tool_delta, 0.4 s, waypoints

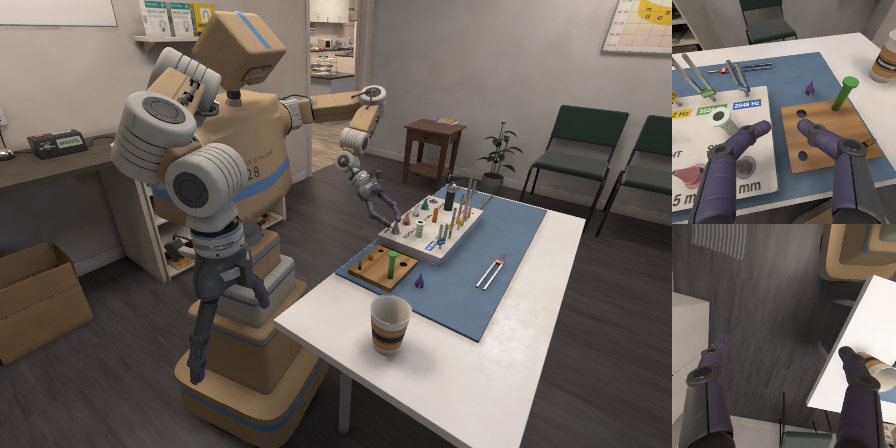R -138 383 362, 0 100 0, 41 0 91, 126, tips 0 -74 146, 0 74 147. L 180 509 935, 58 57 -58, -71 0 -71, 30, tips 0 24 146, 0 -23 147. Base. Camera 634, 1 49 87, 100 -2 0

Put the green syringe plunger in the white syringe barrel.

R500500500 L540615561488499508499i500500500 B500500500
